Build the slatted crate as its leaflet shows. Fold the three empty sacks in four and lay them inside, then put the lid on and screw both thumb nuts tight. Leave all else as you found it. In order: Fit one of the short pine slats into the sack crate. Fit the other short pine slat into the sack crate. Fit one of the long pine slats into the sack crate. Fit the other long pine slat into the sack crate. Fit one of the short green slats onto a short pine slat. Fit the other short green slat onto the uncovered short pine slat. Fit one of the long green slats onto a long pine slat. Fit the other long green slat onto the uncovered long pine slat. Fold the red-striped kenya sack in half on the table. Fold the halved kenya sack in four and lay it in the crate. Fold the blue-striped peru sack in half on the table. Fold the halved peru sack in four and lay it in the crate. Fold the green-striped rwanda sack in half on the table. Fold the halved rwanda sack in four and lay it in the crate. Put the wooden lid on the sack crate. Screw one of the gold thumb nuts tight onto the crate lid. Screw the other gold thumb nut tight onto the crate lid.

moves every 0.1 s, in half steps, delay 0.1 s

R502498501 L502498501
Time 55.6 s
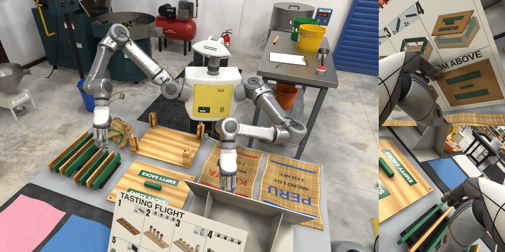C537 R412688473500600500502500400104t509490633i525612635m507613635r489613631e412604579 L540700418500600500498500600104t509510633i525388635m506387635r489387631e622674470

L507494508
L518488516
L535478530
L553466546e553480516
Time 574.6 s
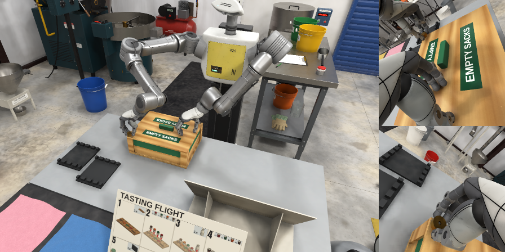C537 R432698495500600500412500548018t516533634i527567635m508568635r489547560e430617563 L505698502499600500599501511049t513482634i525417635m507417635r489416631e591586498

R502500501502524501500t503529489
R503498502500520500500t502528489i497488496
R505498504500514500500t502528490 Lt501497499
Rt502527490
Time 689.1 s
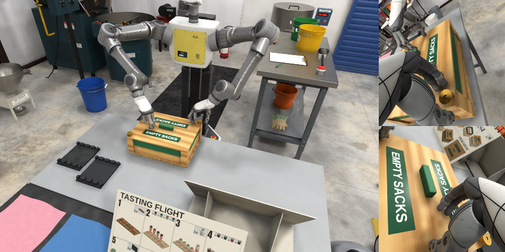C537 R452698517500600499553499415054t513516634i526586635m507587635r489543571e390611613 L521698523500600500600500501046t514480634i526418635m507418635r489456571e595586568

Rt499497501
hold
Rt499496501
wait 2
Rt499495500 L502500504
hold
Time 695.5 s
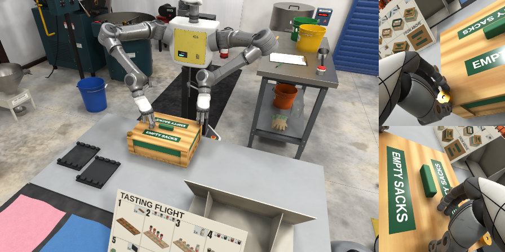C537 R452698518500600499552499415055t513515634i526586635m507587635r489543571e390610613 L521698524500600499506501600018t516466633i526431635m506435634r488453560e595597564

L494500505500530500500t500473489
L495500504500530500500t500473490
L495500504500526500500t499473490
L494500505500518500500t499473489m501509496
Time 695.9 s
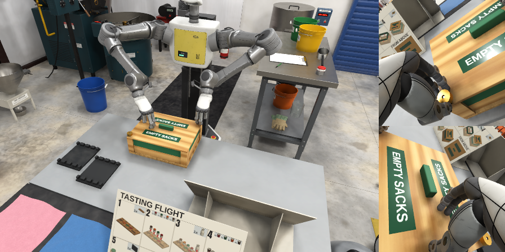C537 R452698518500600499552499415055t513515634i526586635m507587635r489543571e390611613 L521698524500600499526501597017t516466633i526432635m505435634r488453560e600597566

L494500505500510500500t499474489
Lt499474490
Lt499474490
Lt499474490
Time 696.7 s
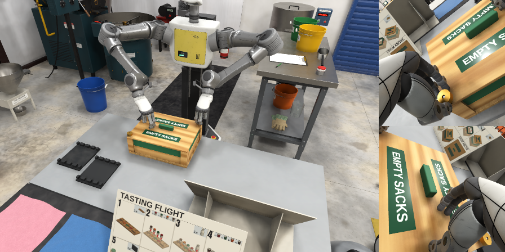C537 R452698518500600499552499415055t513515634i526586635m507587635r489543571e390611613 L521698524500600499531501595018t516467633i526431636m505434634r488453560e602598567

Li500499500m500499500
Lt500500499
Lt500502500i499497500m500497500
Lt499506500i500494500m501492500r500502503
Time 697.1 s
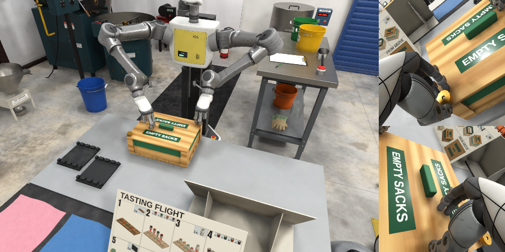C537 R452698518500600499552499415055t513515634i526586635m507587635r489543571e390611613 L521697524500600499532501595022t515469633i527430636m505432635r488453560e602597567

Lt498511501i499491500m502487500r500501505
Lt498512501i499489500m502486501r500501506
Lt498511501i499489500m501488501r501501506
Rt500502500 Lt499506500r501501505
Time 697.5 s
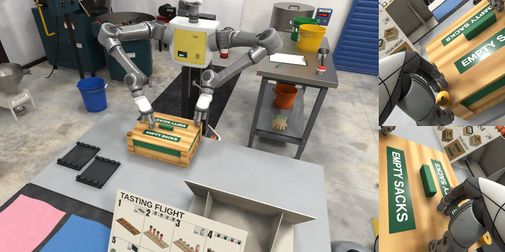C537 R452698518500600500552499415054t513516634i526586635m507587635r489543571e390611613 L520697524500600499532501595046t513480634i526419636m506417635r489454566e602597567

Lm500498500r501502504
L498502503r500501503
Lt500501500
hold
hold
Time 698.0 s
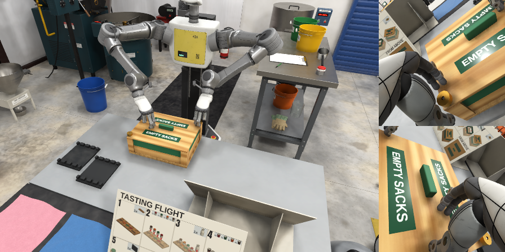C537 R452698518500600499552499415055t513515634i526586635m507587635r489543571e391611613 L521697524500600499532501595056t513485634i525413636m507414635r489456571e602597567

hold
hold
Rt500502500
L496504505
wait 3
R498504509t500498500i500504500m500504500 L498500506t500503500i500497500m500497500
R498498509t499493500i500507500m500507500 L498496506t499506500i500493500m500493500
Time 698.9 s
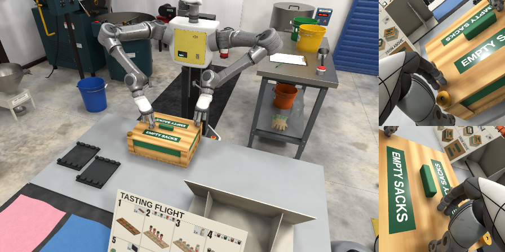C537 R452698518500600499552499415055t513515634i526586635m507587635r489543571e391611613 L520698524500600499532501595056t513485634i525413636m507413635r489456571e602598567

R499486507t498488500i500510501m499510501 L499490504t499509500i500490500m500490500
R501474508t498487500i500511501m499511501 L499484504t498511500i500489500m500489500
R500466510t498489500i500511500m500511500 L498480506t498511500i500489500m500489500e490492497
R500468513500502500500t498490500i500510500m500511500 L499478507t498511500i500490500m500489500e491492498
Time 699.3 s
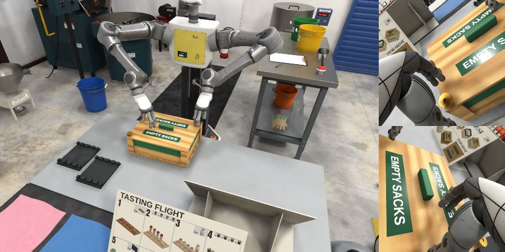C537 R452694517501600499553499415080t511503634i526599636m507599636r489543571e390608613 L520695524500600499532501595079t511496634i525401636m507402636r489456571e603596568

R493470522500506500500t498490499i500510499m500511499 L501476506t498511499i500490500m500489500
R482474537500512500500t499492499m500509500e518492486 L504476505t499509499m500491500
R468476554499520502500i500505499m500505500e499496502 L511476509i500495499
R459478569500526500500e486502512 L520476510e524508508
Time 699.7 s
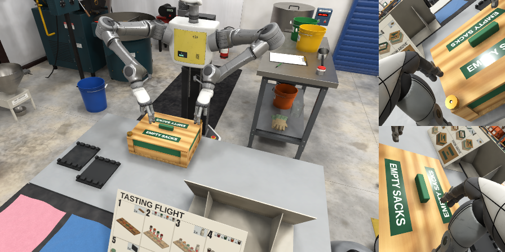C537 R451687522501600499547498412104t509491633i526610635m507612635r489543571e388603617 L521689525500600499532501595104t509510633i526389635m507389636r489456571e604592570

R453482577502530501500i500501500 L534474511e541518516
R454484579503530500500 L546474513
R457484578503528500500 L553474513
R456482580503528500500 L556474516
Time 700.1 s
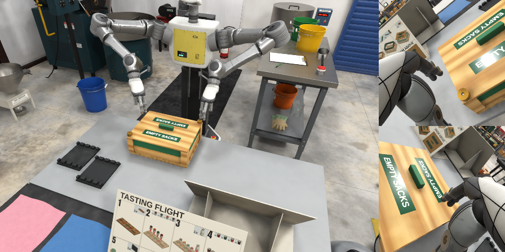C537 R441682537501600498527498404104t509490633i526613635m507613635r489543571e376602630 L529683526500600499532501595104t509510633i526387635m507388636r489456571e613591576

R453482580504530501500 L555474514
R452484579504530501500 L552474515
R452484574503528500500e497488513 L546476513
R457486568503524500500 L537482511e525512520
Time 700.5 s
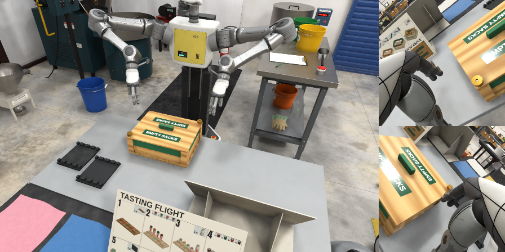C537 R434677551500600499509499400104t509490633i526612635m507613635r489543571e368600644 L540678528499600499532501595104t509510633i526387635m507387636r489456571e625589586

R465490551502520501500 L524488508e515514507
R476496534502512501500 L515494507
R485502519503506500500
hold
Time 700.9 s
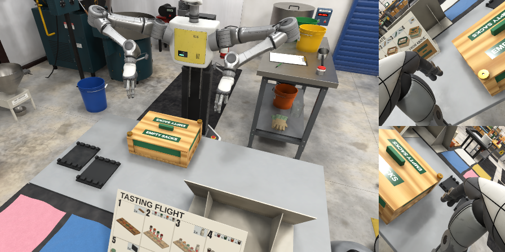C537 R427674562500600499494499400104t509490633i526612635m507613635r489543571e364598655 L547675529500600499532501595104t509510633i526387635m507387636r489456571e631590592

hold
hold
hold
hold
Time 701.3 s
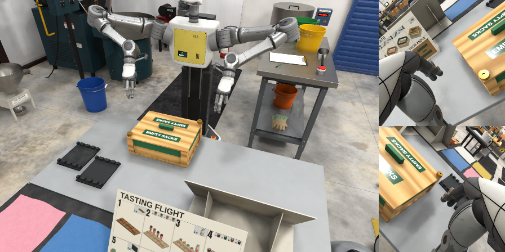C537 R427674562500600500493500400104t509490633i526612635m507613635r489543571e364598655 L546675529500600499532501595104t509510633i526387635m507387636r489456571e631590592

hold
R498502503
hold
hold
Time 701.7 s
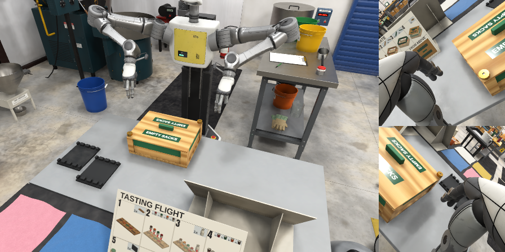C537 R427674562500600500494500400104t509490633i526612635m507613635r489543571e364598655 L547675529500600499532501595104t509510633i526387635m507387636r489456571e631590592

hold
hold
hold
hold
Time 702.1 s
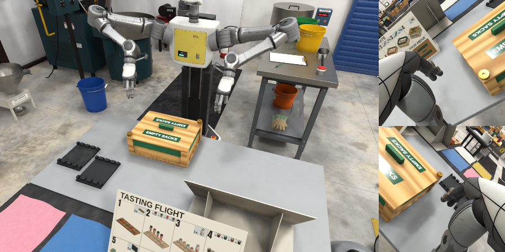C537 R427674562500600500494500400104t509490633i526612635m507613635r489543571e364598655 L547675529500600499532501595104t509510633i526387635m507387636r489456571e631590592

hold
hold
hold
hold
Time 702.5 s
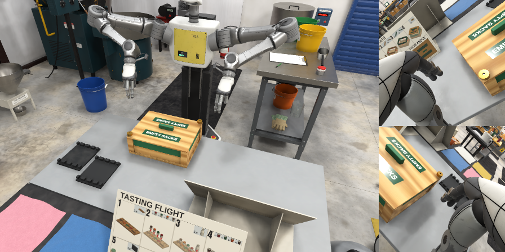C537 R427674562500600500494500400104t509490633i526612635m507613635r489543571e364598655 L547675529500600499532501595104t509510633i526387635m507387636r489456571e631590592

done
